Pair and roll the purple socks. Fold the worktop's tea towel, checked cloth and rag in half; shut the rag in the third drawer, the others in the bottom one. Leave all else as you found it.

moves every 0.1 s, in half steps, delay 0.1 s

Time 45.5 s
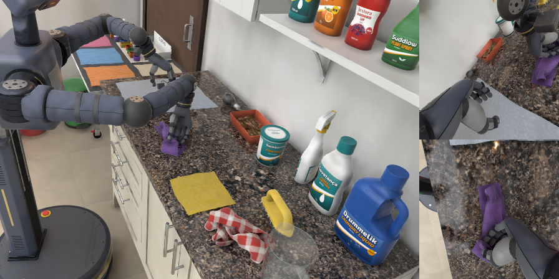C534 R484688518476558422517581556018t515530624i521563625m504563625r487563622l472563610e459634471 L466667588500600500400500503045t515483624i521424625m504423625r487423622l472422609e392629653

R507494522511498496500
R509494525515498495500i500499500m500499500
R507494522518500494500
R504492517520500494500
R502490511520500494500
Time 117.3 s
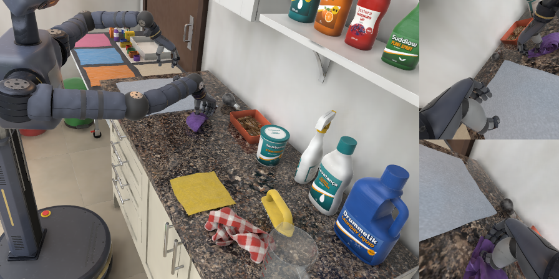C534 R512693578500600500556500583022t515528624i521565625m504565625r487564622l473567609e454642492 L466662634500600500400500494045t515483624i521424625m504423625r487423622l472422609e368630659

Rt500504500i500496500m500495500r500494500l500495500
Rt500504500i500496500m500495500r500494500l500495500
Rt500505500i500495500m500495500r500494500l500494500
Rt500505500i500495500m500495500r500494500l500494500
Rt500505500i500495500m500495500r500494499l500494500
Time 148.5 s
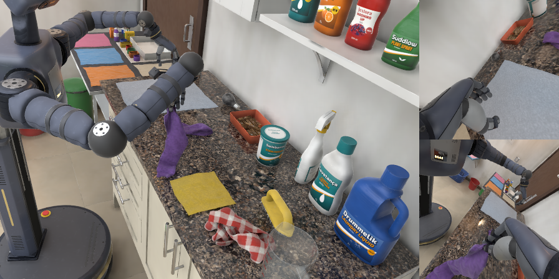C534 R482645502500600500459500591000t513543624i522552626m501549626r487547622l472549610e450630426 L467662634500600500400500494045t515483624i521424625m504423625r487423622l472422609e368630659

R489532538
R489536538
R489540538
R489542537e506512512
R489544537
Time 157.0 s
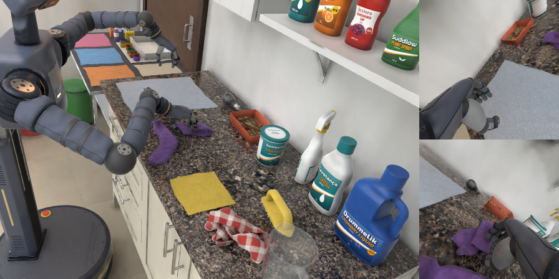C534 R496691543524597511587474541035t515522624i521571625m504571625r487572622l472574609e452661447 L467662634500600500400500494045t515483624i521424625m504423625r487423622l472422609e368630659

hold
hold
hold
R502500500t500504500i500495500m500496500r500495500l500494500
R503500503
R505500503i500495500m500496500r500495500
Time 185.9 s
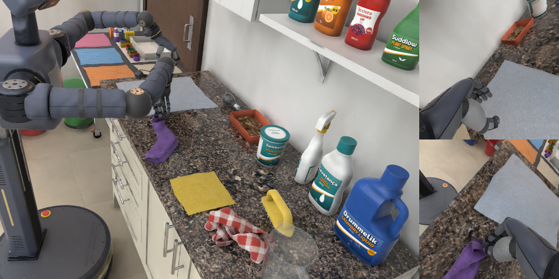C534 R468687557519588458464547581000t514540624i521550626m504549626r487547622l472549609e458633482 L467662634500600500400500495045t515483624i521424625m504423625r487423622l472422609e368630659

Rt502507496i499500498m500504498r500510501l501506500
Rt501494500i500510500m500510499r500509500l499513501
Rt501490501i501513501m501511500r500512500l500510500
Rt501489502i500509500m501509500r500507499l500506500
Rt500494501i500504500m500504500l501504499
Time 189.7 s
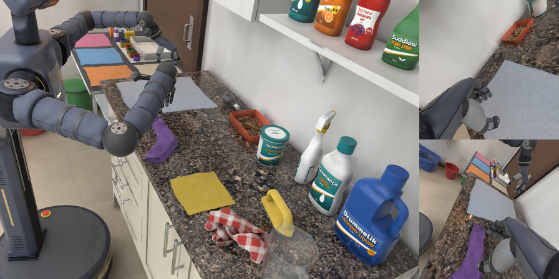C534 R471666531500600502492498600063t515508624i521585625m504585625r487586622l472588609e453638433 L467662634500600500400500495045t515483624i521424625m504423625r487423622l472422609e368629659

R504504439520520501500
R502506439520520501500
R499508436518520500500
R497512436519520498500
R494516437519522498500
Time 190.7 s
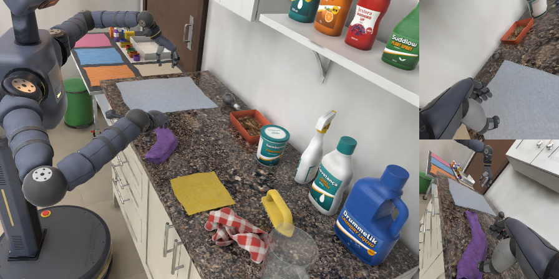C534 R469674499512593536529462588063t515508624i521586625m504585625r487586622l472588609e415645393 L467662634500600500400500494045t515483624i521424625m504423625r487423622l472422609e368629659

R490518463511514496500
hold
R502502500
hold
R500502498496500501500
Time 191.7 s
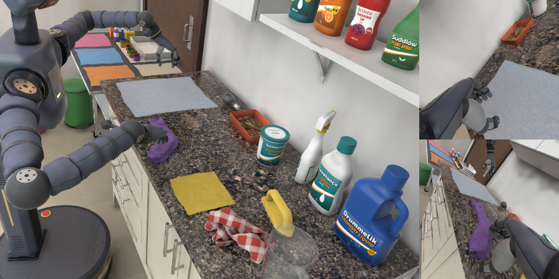C534 R468683491507598520531479593063t515508624i521586625m504585625r487586622l472588609e415644393 L467662634500600500400500494045t515483624i521424625m504423625r487423622l472422609e368629659

R500530498484498507500
R500528500489498504500
R500526502491500502500
R500526502493500503500
R500524500496500501500
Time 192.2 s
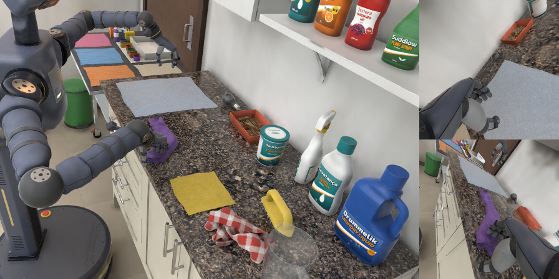C534 R468691491503599510530490595063t515508624i521586625m504585625r487586622l472588609e419646396 L467662634500600500400500494045t515483624i521424625m504423625r487423622l472422609e368629659

R500514500
hold
hold
R496502489507500497500
R492506480515500495500
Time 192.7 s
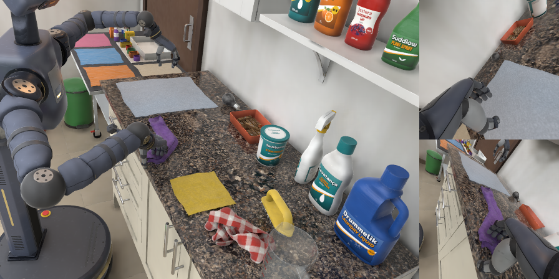C534 R468693490504599511530489595063t515508624i521586625m504585625r487586622l472588609e418646395 L467662634500600500400500494045t515483624i521424625m504423625r487423622l472422609e368629659

R491508475520500494500
R491506477520500494500
R494506480520500494500
R495508485520500492500
R495508485520500492500
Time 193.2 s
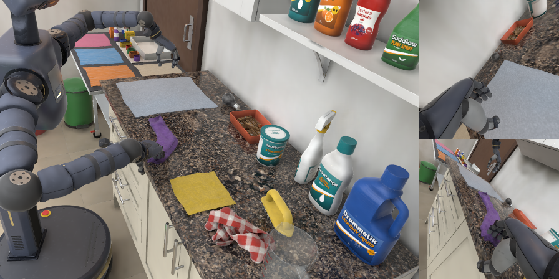C534 R466695485509595529529470591063t515508624i521586625m504585625r487586622l472588609e407644389 L467662634500600500400500494045t515483624i521424625m504423625r487423622l472422609e368629659

R495508485520500494500
R495508485520500494500
R495508485520500494500
R495508486520500494500
R496508489520500492500
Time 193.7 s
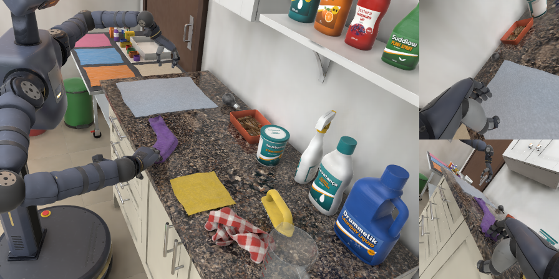C534 R465696482514588545527452584063t515508624i521586625m504585625r487586622l472588609e400643387 L467662634500600500400500494045t515483624i521424625m504423625r487423622l472422609e368629659

R496508491520500492500
R498508491520500494500
R497506493518498494500e484526500
R497506495516498493500e479540503
R497508495515500495500e474546504
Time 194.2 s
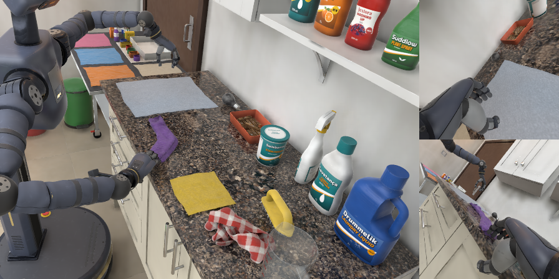C534 R465698481519579559524438575063t515508624i521586625m504585625r487586622l472588609e397646386 L467662634500600500400500494045t515483624i521424625m504423625r487423622l472422609e368629659

R499508494515500495500e471554508
R499508496515500495500e473552510
hold
R500500500504500499500
hold
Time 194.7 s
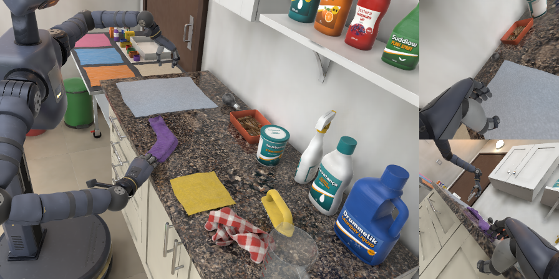C534 R465699480522570568521429567063t515508624i521586625m504585625r487586622l472588609e391658388 L467662634500600500400500494045t515483624i521424625m504423625r487423622l472422609e368629659

R500500500
R500498500496500501500
R500488502485500505500
R501478504475500509500e519450488
R501474506471500510500e521450490
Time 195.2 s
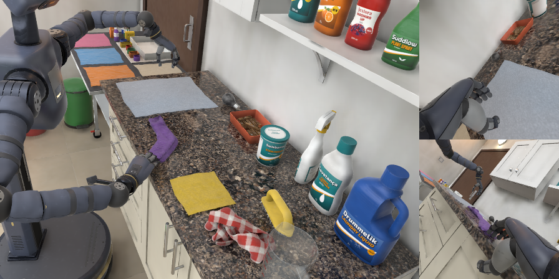C534 R465697480519577560524437574063t515508624i521586625m504585625r487586622l472588609e393652387 L467662634500600500400500494045t515483624i521424625m504423625r487423622l472422609e368629659

R501476506471500510500
R503478507471500508500
R502480509471500510500
R502480511471500510500
R505482515471500510500
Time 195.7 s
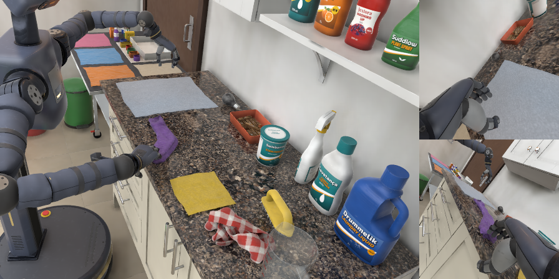C534 R465692481512592537527461588063t515508624i521586625m504585625r487586622l472588609e399646387 L467662634500600500400500494045t515483624i521424625m504423625r487423622l472422609e368629659

R510484527469500511500
R514484536467502511500
R514486538469502509500
R511492533473502508500
R507502522480500506500
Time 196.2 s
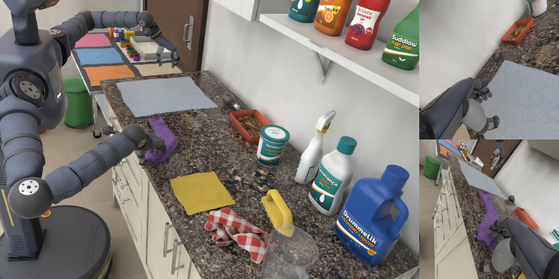C534 R467689489503599510530489595063t515508624i521586625m504585625r487586622l472588609e416654396 L467662634500600500400500494045t515483624i521424625m504423625r487423622l472422609e368629659

R504510511487500503500
R503522507491500502500
R501528504493500503500
hold
R500506500
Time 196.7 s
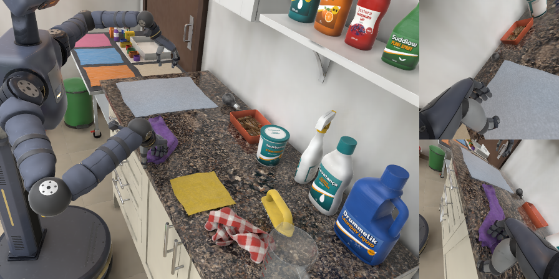C534 R468693490501600502530498595063t515508624i521586625m504586625r487586622l472588609e420657400 L467662634500600500400500495045t515483624i521424625m504423625r487423622l472422609e368629659

hold
hold
R497504493504500499500
R495504485511500496500
R492506480514500495500
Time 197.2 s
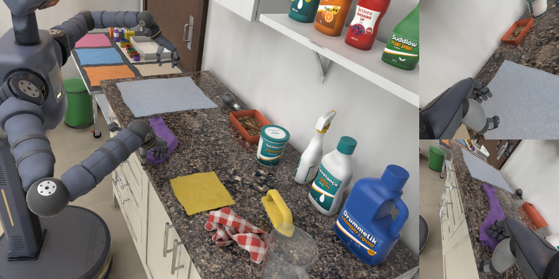C534 R468694489502600506530494595063t515508624i521586625m504586625r487586622l472588609e417656398 L467662634500600500400500494045t515483624i521424625m504423625r487423622l472422609e368629659

R492506480513500497500
R494506480513500497500
R496506483513500497500i499499500
R496504489i500499500m500499501
Ri500499500
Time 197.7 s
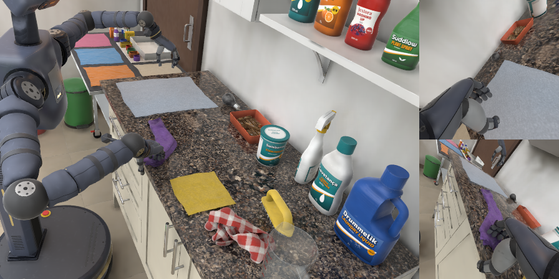C534 R466695485505598517530483594064t515508624i521586625m504586625r487586622l472588609e410653393 L467662634500600500400500494045t515483624i521424625m504423625r487423622l472422609e368629659

hold
hold
R499504496509500498500
R498508491516500493500m500499500
R497510487520500492500
R495510486520500494500m500499499
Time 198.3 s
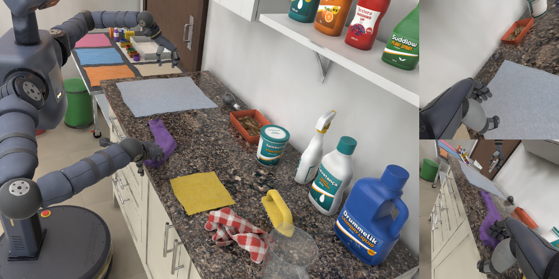C534 R466695485507597523529476593063t515508624i521585625m504586626r487586622l472588609e406652391 L467662634500600500400500494045t515483624i521424625m504423625r487423622l472422609e368629659

R496510489520500494500
R498508489520500494500m500498499
R498508489520500494500
R496510489520500492500m500499500
R496510489520500492500
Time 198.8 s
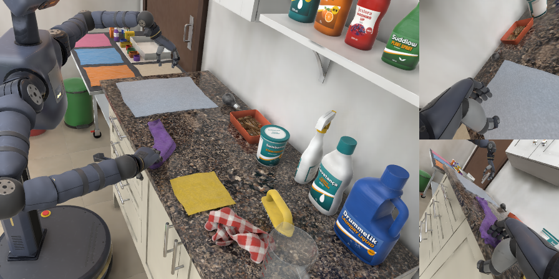C534 R465697482513590542527456586063t515508624i521585625m504585625r487586622l472588609e398650387 L467662634500600500400500494045t515483624i521424625m504423625r487423622l472422609e368629659

R496510489520500494500
R498510489520500494500
R498510491522500493500
R496510491520500492500e467548509
R496508491518500494500e464556512
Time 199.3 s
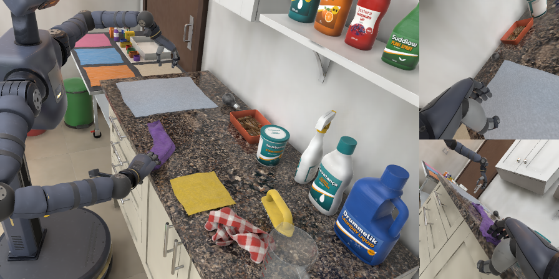C534 R465699480519579559524438575063t515508624i521586625m504585625r487586622l472588609e391657388 L467662634500600500400500494045t515483624i521424625m504423625r487423622l472422609e368629659

R497506493511500496500
hold
hold
hold
R500498500t500505500i500495500m500496500r500496500l500497500
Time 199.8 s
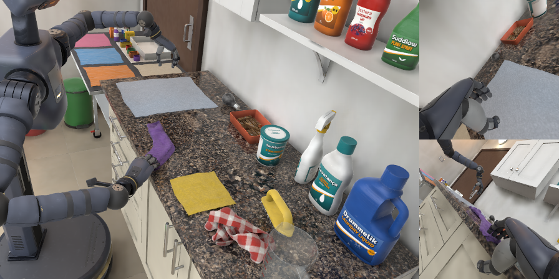C534 R465700479521574564522433571063t515508624i521586625m504585625r487586622l472588609e388662389 L467662634500600500400500494045t515483624i521424625m504423625r487423622l472422609e368629659

R500496502t500512500i500488500m500488500r500488500l500489500e498506501
R501496504t500512500i500488500r500488500e497510503
R501496504t500511500i500488500m500488500r500488500l500490499e497510503
R501498502t500510500i500488500m500488500r500488500l500490500e497510503
R501500502t500509500i500487500m500488500r500489500l500489500e497510503
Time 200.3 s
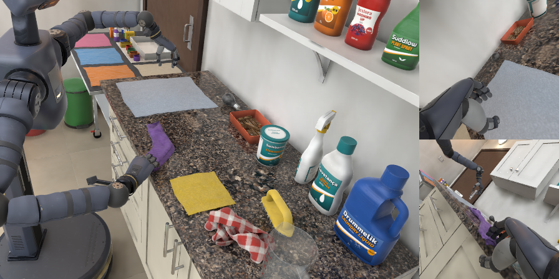C534 R465699480521574564522433571042t515520624i521576626m504576625r487574622l472577609e388663390 L467662634500600500400500494045t515483624i521424625m504423625r487423622l472422609e368630659

R502500500t500503500i500494500m500498499r500496500l500495500e497510503
R502502500t501508498i500492498m500494498r500496500l500495500e497508503
R500502502t500502500i500496499m500494499l500498500e497508503
R501500502t500503500i500497499m500495500e497510503
R501500502i500499500m500495500e495510503
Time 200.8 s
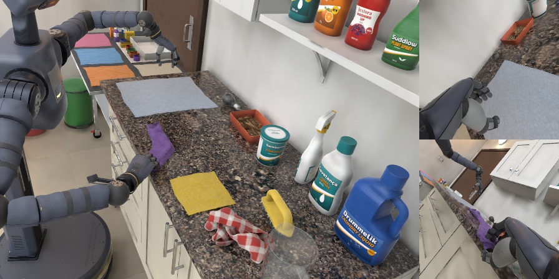C534 R465697481521574564522433571024t515530624i521568626m504569626r487564622l472566609e387666391 L467662634500600500400500494045t515483624i521424625m504423625r487423622l472422609e368630659

R501500502t500503499i500496499m500498499r500498500l500498500e499508504
R501498504t501516495i499490498m500494498
R501496504t500501500i500499500m500498500
R501496504t501509498i500495499m500496499
R501498502t499492503i500500501m500498501r500501500l500502500
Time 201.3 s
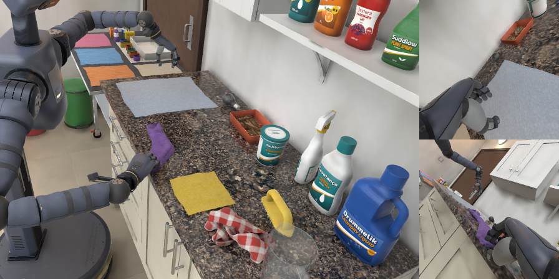C534 R465696482521574564522433571012t515537622i521564625m504565625r487562622l472564609e387667391 L467662634500600500400500494045t515483624i521424625m504423625r487423622l472422609e368630659

Rt500502499i500497499m500498499r500498500l500498500
Rt499493502i500500501m500500501r500501500l500501500
R500500500t500495501
Rm500500501
hold
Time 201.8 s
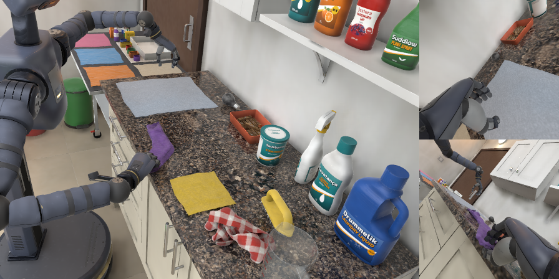C534 R465696482521574564522433571015t515533624i521563625m504563625r487562622l472564609e387667391 L467662634500600500400500494045t515483624i521424625m504423625r487423622l472422609e368630659

hold
R500494502t500505500i500494500m500494500r500494500l500494500
R501490504
R501488504t500505500i500493499m500494499r500494500l500494500
R501488504t500504500i500493499m500494499r501494500l501494500
R501486504t500499500i500494500m500494500r500494500l500494500
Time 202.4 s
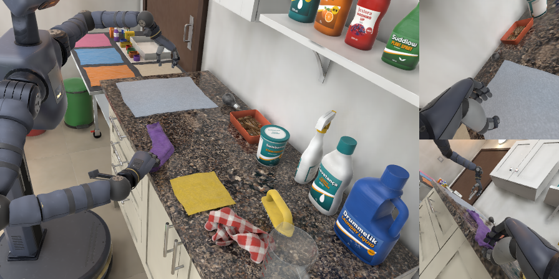C534 R465695482520574564523433571008t515534624i521557626m504558626r487557622l472559609e388666391 L467662634500600500400500494045t515483624i521424625m504423625r487423622l472422609e368630659

R501486504m500495500r500494500l500494500
Ri500495500m500495500r500494499l500494500
Ri500494499m500494500r500495499l501495500
Rt499503499i500497499m500499500
Rt500511497i499496498m500499498
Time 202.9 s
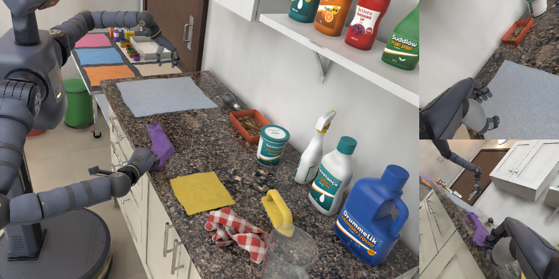C534 R466692483520574564522433571003t516533625i521550626m504550626r487548621l472551610e389665390 L467662634500600500400500494045t515483624i521424625m504423625r487423622l472422609e368630659

Rt500513497i499496498m500499498
Rt500512497
Ri500497499
hold
hold
R504496501489500504500
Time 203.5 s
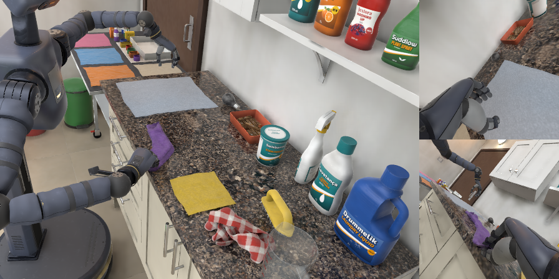C534 R466692483520574564523433571000t516533625i521548625m504549624r487547621l473549610e388665390 L467662634500600500400500494045t515483624i521424625m504423625r487423622l472422609e368630659

R506492501480498508500
R508490502473496508500t500511497
R506490501473496508500t500512497i499495498
R506490499474498506500t501513496m501498500
R506492499474498506500t501514496i499494498
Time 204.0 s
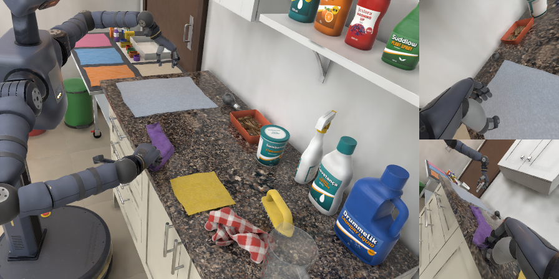C534 R467690483514588546525452584000t515534625i521549625m504549625r487547621l473549610e398654388 L467662634500600500400500494045t515483624i521424625m504423625r487423622l472422609e368630659

R506494501473498508500t501515495i499493497m501497499
R505494503473498508500t501517495
R505496503473498508500t501517494i499491496m500497498
R505496503473498508500t501518494
R505496503474498506500t501518494i499489496m500496498
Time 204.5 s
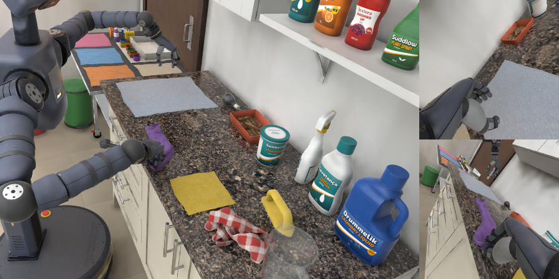C534 R468690482506597523525476594000t515536625i520550625m504549625r487547621l473549610e407655392 L467662634500600500400500494045t515483624i521424625m504423625r487423622l472422609e368630659

R507498506474498506500
R506498508474498506500
R506498508474498506500i500489496
R505498505473498508500t502519493
R507500506473496508500
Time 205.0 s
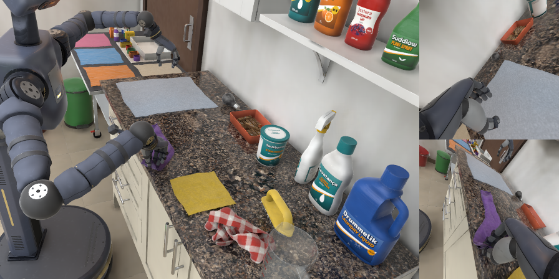C534 R470689483501600501524498597000t515535625i520550625m504549625r487547621l473549610e416658397 L467662634500600500400500494045t515483624i521424625m504423625r487423622l472422609e368630659

R506500508472496506500
R506500508472498506500
R506498508472498506500
R506500508474498506500
R504500507474498504500
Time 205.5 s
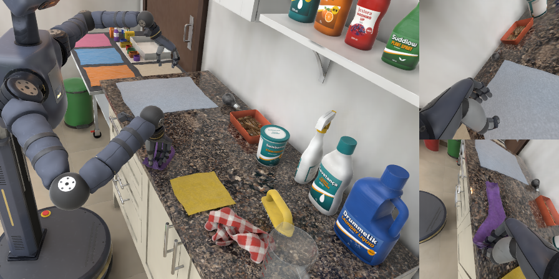C534 R471689484494596474521527594000t515535625i521550625m504548625r487547621l473549610e431659409 L467662634500600500400500494045t515483624i521424625m504423625r487423622l472422609e368630659

R504500507474498506500
R504500507472496506500
R506502508472496506500
R506504508474498504500
R504504507474498504500e533478536
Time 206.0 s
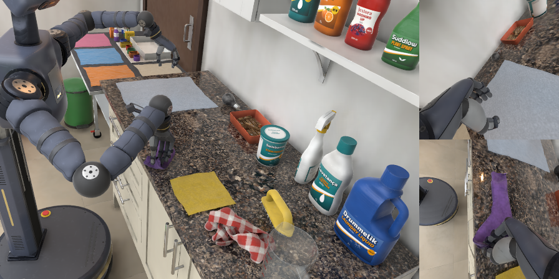C534 R473689485490588453517548586000t515536625i521550625m504548625r487547621l473549610e440657418 L467662634500600500400500494045t515483624i521424625m504423625r487423622l472422609e368630659

R503504507472498506500e533464533
R504502507472498506500e533460534
R504504509474498504500e530466538
R502506509474496504500e528468539
R503506507472496504500e527464541
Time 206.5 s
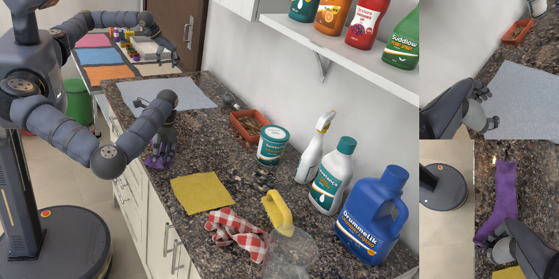C534 R474690486488571430512571570000t515536625i521550625m504548625r487547621l473549610e450648430 L467662634500600500400500494045t515483624i521424625m504423625r487423622l472422609e368629659

R503506507472498504500e525466543
R503506507474498504500e522468544
R503506507476498505500e519472541
R503504505485498503500
hold
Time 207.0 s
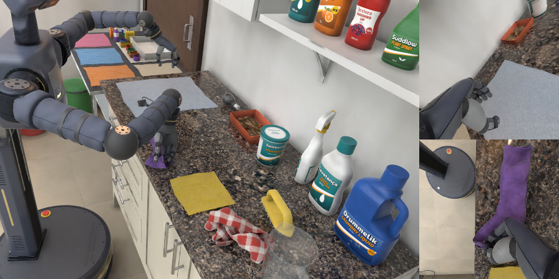C534 R474691487487554417508584553000t515536625i521550625m504548625r487547621l473549610e455641439 L467662634500600500400500494045t515483624i521424625m504423625r487423622l472422609e368629659

hold
hold
hold
hold
R501496506500498500500e503486505
R499492512500496500500e506480512
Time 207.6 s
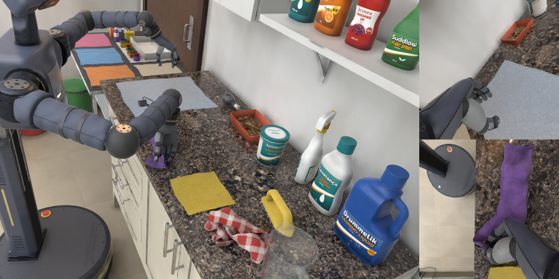C534 R475691487487553416508585553000t515536625i521550625m504548625r487547621l473549610e455640441 L467662634500600500400500494045t515483624i521424625m504423625r487423622l472422609e368630659

R500492516e507480516
R502496517e506484518
R502498517e505486515
R502500517e506488520
R502504519e506488520
